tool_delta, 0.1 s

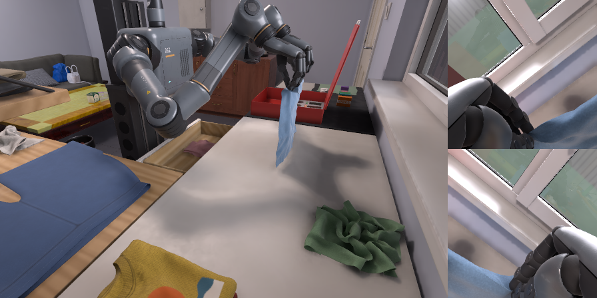R 195 164 713, 15 99 -6, 91 -16 -38, 0, tips 15 40 124, 24 48 124, 6 52 126, -13 48 121. L 276 167 913, 15 99 -7, -91 17 39, 0, tips 18 -42 122, 24 -58 125, 6 -58 125, -13 -52 121. Base. Camera 1199, 0 47 88, 100 0 0

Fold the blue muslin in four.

R500511490499500500500t508540478i498482490m500485492r500500500 L500488491501500500500t504469483i498520491m500512494r500500500 B500500500
